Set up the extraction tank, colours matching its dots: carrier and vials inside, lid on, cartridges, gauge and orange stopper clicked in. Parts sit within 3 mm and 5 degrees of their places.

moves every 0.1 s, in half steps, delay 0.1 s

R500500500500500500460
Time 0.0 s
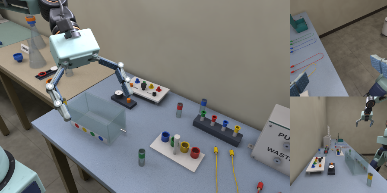C538 R480581336546559434418498442139e364521364

R501504502503504501460
R504512505506508505460
R507520510511516507460
R510528513515524508460
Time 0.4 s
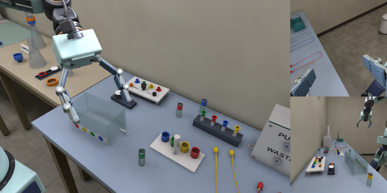C538 R480583337541562434416498446106e366520365

R511532515519528509460
R509532516522528510463
R509532516521528508500e567484521
R511532515521528508500e565490521
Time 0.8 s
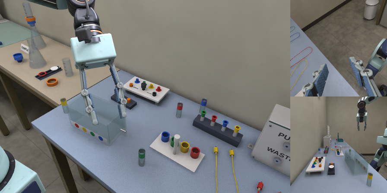C538 R482590340523574436407498464048e380516371

R511534515523530505500
R511534515524530503500
R510532518524528503500
R510532518524528503500
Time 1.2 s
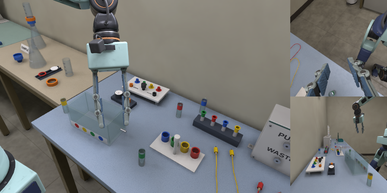C538 R484596343509583444401499483047e394514375

R512532517523528501500
R512532517525530499500
R512534517524530497500
R511534515524530497500e535496499
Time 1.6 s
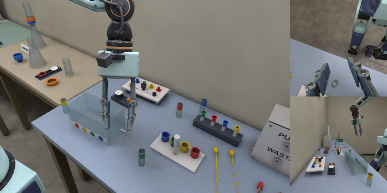C538 R487604348496592461400499507047e405512376

R512532517524530495500
R512532517524528495500
R512532517523528493500
R512532517522530491500
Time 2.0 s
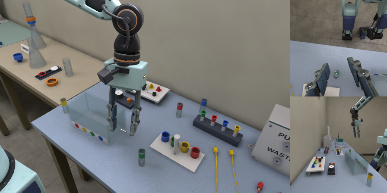C538 R489611351493597476404499526047e413511375

R511532515520530492500
R512532517520530490500
R512532517519530488500
R512532517519528488500
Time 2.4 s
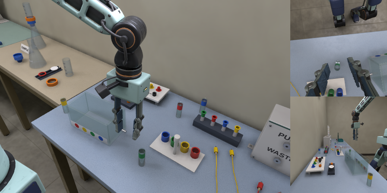C538 R492619355497600495413499550047e417509374

R513532515519528486500e505496496
R513532515518530484500e501496497
R511532515518530484500e499496498
R511534515518530484500
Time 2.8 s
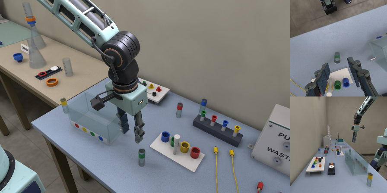C538 R495626359508599509426500567047e419509373

R512534513516528483500
R510530513514526483500
R507528510510524484500
R506528506507518489500
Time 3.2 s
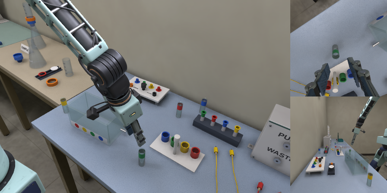C538 R498633362522596517442499581047e419508373

R503520503504510492500
hold
R500502500500500500500
R500500500
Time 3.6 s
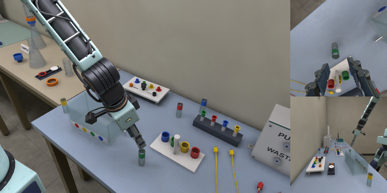C538 R498636362528594517447500585047e419510375

hold
hold
R502508499
R508522498
R513538496
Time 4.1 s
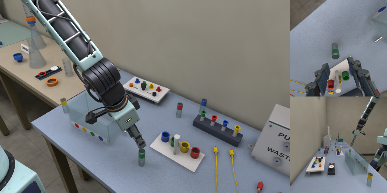C538 R498637362527595517447500585047e420511375

R514552498
R513556500e524572549
R511550503e508580554
R508538504e503570543
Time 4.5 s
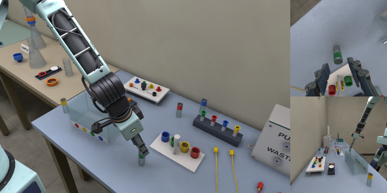C538 R501647362527595517447500585047e426522383

R506528505e501552529
R503518503e499532517
hold
R500502500
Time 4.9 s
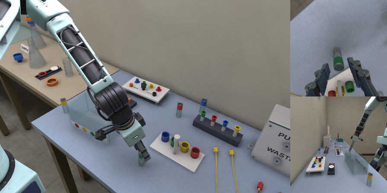C538 R503654363527595517447500585047e426533390

hold
R499500498500500500472
hold
hold
